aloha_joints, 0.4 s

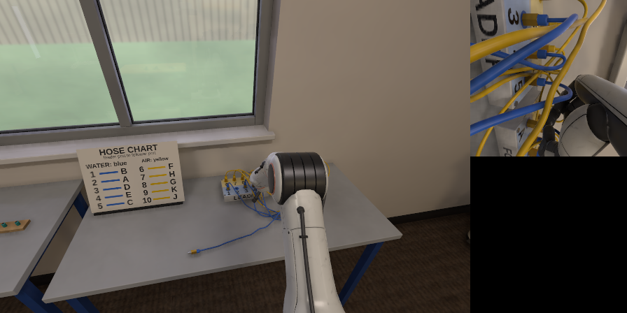R joints 8 44 92 -134 33 66, 825 -245 80, 21 -80 -56, 97 23 3, 0, tips 24 57 154, 26 75 156, 10 64 89, -14 61 80, -31 59 72. Torso joints 468. Base. Camera 29 140 774, 82 -15 -56, -18 -98 0
[0.139, 0.764, 1.599, -2.335, 0.584, 1.153, 0.00, 0.024, 0.057, 0.154, 0.026, 0.075, 0.156, 0.010, 0.064, 0.089, -0.014, 0.061, 0.080, -0.031, 0.059, 0.072, 0.468, 0.000, 0.000, 0.000]

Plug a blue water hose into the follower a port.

[0.127, 0.738, 1.618, -2.302, 0.586, 1.123, 0.05, 0.024, 0.044, 0.155, 0.024, 0.089, 0.157, 0.009, 0.062, 0.099, -0.014, 0.058, 0.088, -0.030, 0.056, 0.081, 0.468, 0.000, 0.000, 0.000]
